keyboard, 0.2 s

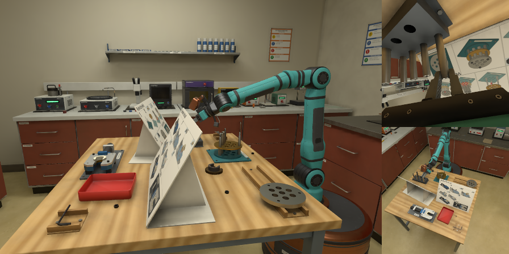R -7 284 1263, -79 57 22, -27 0 -96, 18. Base. Camera 1262, 0 23 97, 100 0 0

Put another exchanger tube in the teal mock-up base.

> d1 r42 s1 x9
